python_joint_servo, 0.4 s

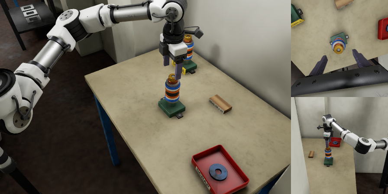R joints -35 104 78 88 -104 -102 139, 769 -99 211, 0 0 -100, -26 -97 0, 80. Torso joints 629. Base. Camera 307 -588 716, 41 59 -69, 80 -60 -4
arm.servo_j([-0.614, 1.815, 1.368, 1.541, -1.811, -1.776, 2.428])
arm.gripper.move(0.080)
torso.move(0.629)
base.move(0.000, 0.000, 0.000)

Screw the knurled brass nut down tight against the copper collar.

arm.servo_j([-0.711, 1.883, 1.232, 1.696, -1.935, -1.852, 2.315])
